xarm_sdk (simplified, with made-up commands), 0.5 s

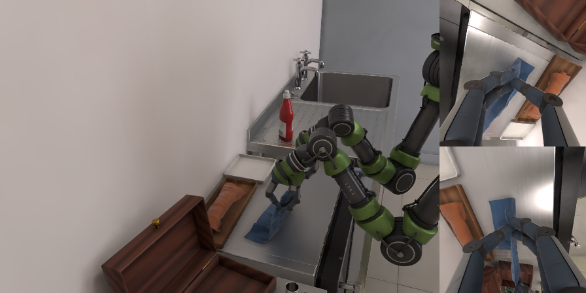R 502 -14 156, 17 -2 -99, -96 22 -17, 0, tips 0 -8 144, 12 3 147, -12 4 146. L 545 176 155, 17 -2 -99, 97 20 16, 0, tips 0 6 143, 12 -8 145, -12 -7 145. Base. Camera 413 1146 856, 27 -85 -46, -96 -28 -5
right.set_servo_cartesian([502.3, -13.8, 156.3, -170.2, 1.3, -102.7])
right.set_gripper_position(0)
right.move_thumb(0.0, -8.3, 144.3)
right.move_index(11.5, 2.6, 146.7)
right.move_middle(-11.5, 4.1, 146.3)
left.set_servo_cartesian([545.0, 175.7, 155.2, 170.8, 3.0, 100.9])
left.set_gripper_position(0)
left.move_thumb(0.0, 6.3, 142.6)
left.move_index(11.5, -7.7, 145.1)
left.move_middle(-11.5, -7.0, 145.1)
base.move(0.0, 0.0, 0.0)

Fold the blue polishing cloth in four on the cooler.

right.set_servo_cartesian([447.3, -1.1, 109.0, -180.1, 0.1, -102.8])
right.move_thumb(0.0, -0.5, 140.8)
right.move_index(11.5, -5.9, 143.1)
right.move_middle(-11.5, -2.8, 143.0)
left.set_servo_cartesian([489.9, 188.1, 108.6, 180.1, -0.3, 101.2])
left.move_thumb(0.0, 1.3, 140.5)
left.move_index(11.5, -2.9, 143.1)
left.move_middle(-11.5, -2.2, 143.1)
base.move(0.1, 0.0, 0.0)
